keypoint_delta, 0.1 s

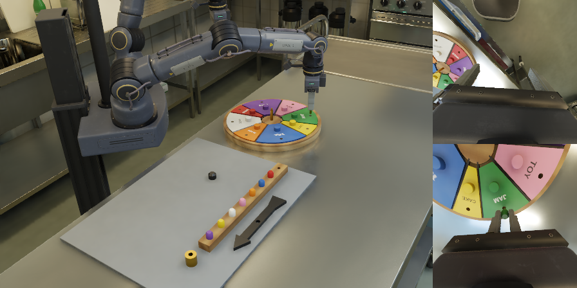R 289 749 1456, 0 100 0, 21 0 98, 17. L -23 588 1732, 0 100 0, -17 0 99, 110. Base. Camera 1666, -3 52 85, 100 6 0

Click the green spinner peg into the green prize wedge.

R499505499504500517497500485 L500500500500500500500500500 B500500500
